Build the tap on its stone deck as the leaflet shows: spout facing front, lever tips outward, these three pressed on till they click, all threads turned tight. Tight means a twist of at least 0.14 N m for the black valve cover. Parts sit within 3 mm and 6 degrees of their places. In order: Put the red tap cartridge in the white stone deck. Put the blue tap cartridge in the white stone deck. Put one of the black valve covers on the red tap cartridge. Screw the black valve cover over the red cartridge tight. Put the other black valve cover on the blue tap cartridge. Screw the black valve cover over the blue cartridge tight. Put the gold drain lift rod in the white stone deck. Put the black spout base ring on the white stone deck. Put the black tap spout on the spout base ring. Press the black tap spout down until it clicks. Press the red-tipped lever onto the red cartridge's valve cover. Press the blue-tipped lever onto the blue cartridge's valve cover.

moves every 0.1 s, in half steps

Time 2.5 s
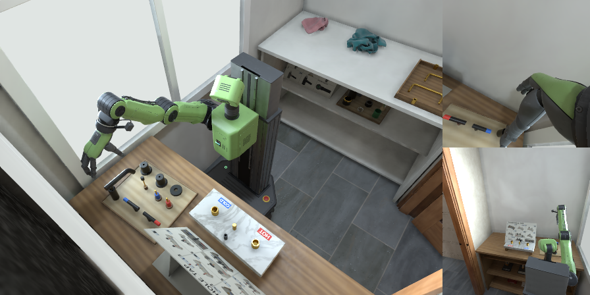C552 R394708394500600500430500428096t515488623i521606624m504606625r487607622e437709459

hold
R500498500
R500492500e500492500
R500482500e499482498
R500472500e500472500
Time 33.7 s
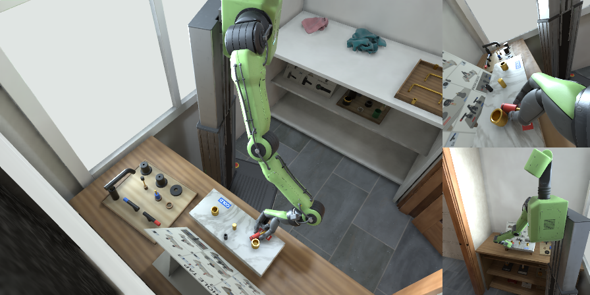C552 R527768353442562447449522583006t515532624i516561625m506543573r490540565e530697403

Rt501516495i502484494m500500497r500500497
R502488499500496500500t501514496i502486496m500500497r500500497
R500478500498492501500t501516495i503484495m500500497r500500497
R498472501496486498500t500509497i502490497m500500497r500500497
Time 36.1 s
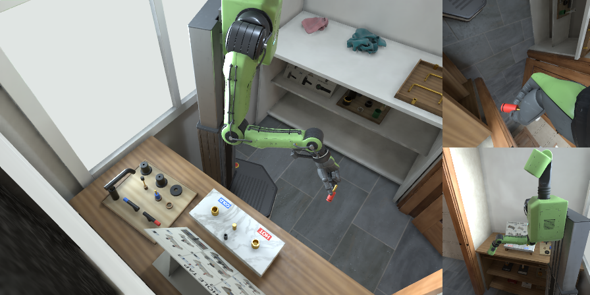C552 R598746386519552417561560552005t514533624i515561625m507545563r490543556e509711434

R597498546530526461500
R597500546533526464500
R593500544532524467500
R586500542529522470500
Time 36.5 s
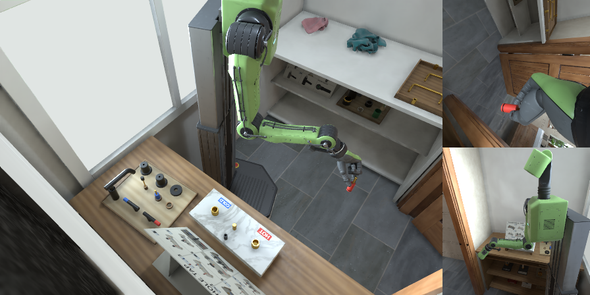C552 R619746396519566427583528548005t514533624i515561625m507545563r490543556e523712441

R576500537526518475500
R555500527519512482500
R534500518511506488500t503515495i503484494
R515500511506502495500t502513496i502486495
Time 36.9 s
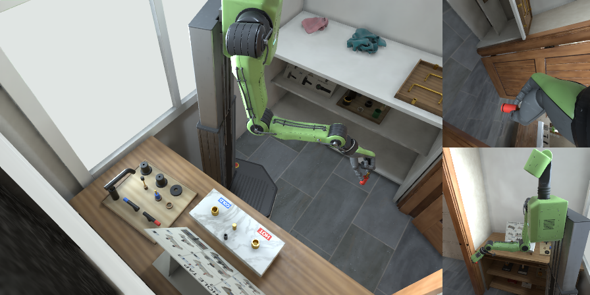C552 R632747402522573436591509541005t515533624i515561625m507545563r490543556e532711444

Rt501507498i501492497
hold
Rt501507498
hold
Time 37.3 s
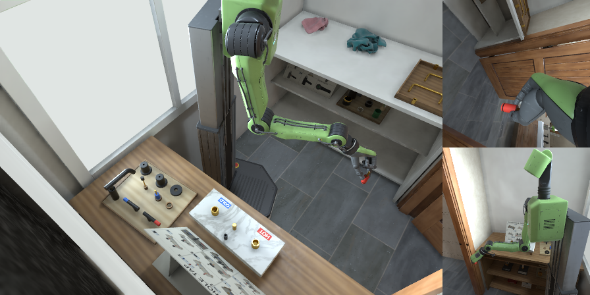C552 R632746402523574436591508541006t515532624i515561625m507545563r490543556e532711445

B500500495
R500500500500500500500 B500500485
B500500473
R497500497 B500500462
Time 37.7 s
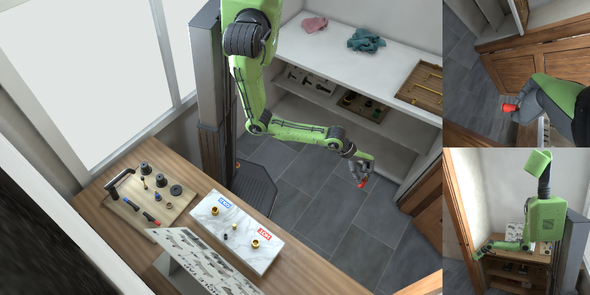C552 R627747396519574435593508536006t515532624i515561625m507545563r490543556e530711444

B500500452
B500500444
B500500438
B500500432
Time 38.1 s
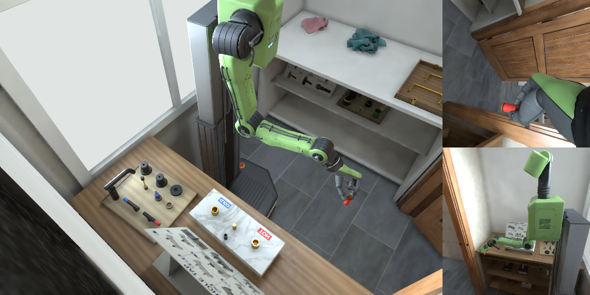C552 R607747377507574433598508519006t515532624i515561625m507545563r490543556e521711442

R498500499 B500500427
B500500424
B500500422
B500500422
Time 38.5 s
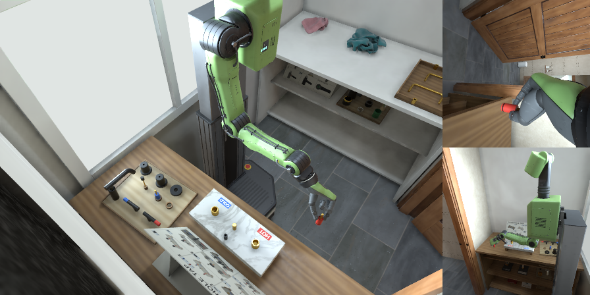C552 R576747358491574433600508495006t515532624i515561625m507545563r490543556e508711441

R499498502500500500500 B500500424
B500500428
B500500433
B500500439
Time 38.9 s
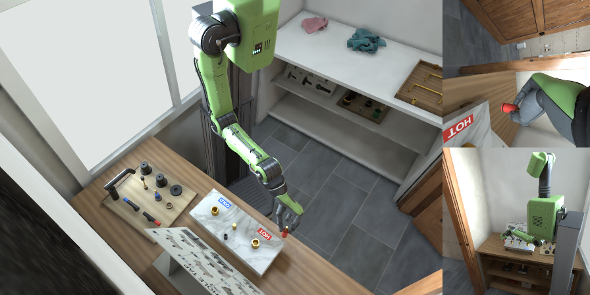C552 R545747348477574437596508474006t515532624i515561625m507545563r490543556e496711444

B500500446
R502500498 B500500455
B500500465
R502500500 B500500475
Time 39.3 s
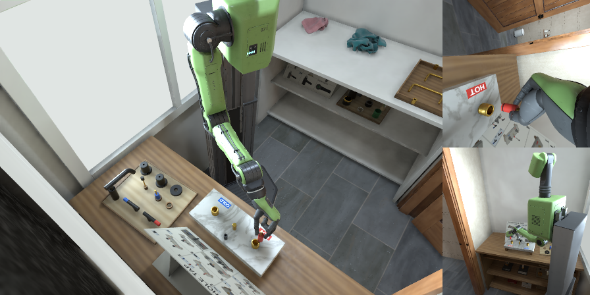C552 R526747345469574440592508462006t515532624i515561625m507545563r490543556e489711447

B500500486
R502500500
hold
hold
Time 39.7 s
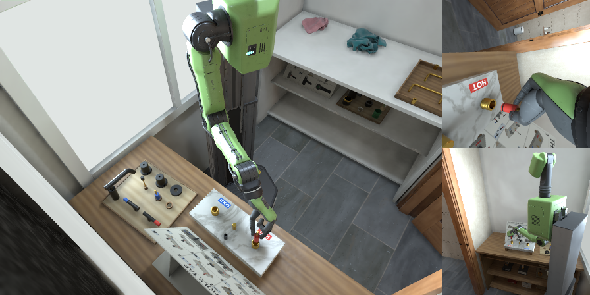C552 R524747345468574441591508460006t515532624i515561625m507545563r490543556e488711448

hold
hold
R500510502
R500522504498502498500
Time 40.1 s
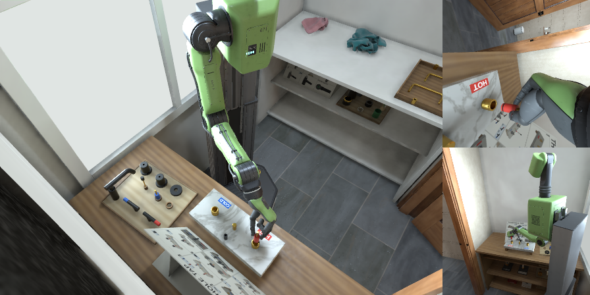C552 R524747345468574441592508460006t515532624i515561625m507545563r490543556e488711448

R500528504
R500524502
R500514502
hold
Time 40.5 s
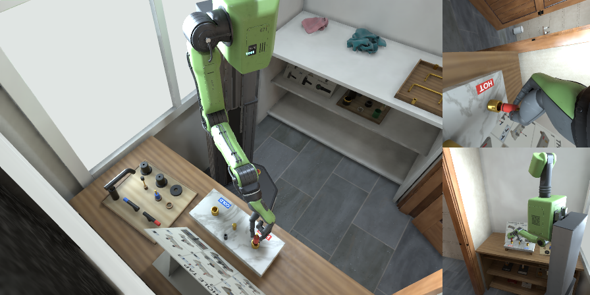C552 R524752346469574440591506460006t515532624i515561625m507545563r490543556e488711449

R500500500
hold
R500500500
R500508500
R500516500
R500518498
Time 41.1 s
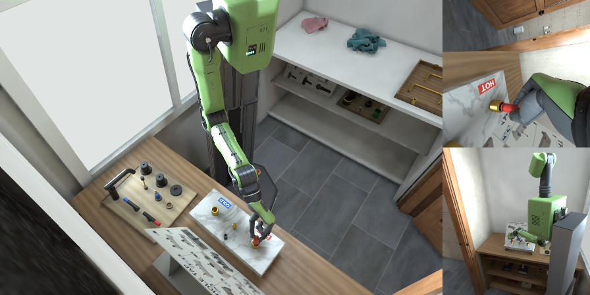C552 R524754346468574440591506460006t515532624i515561625m507545563r490543556e488711449

R500520500
R500520502
R500526504502500500500t501510497i502490497
Rt502512497i502488497
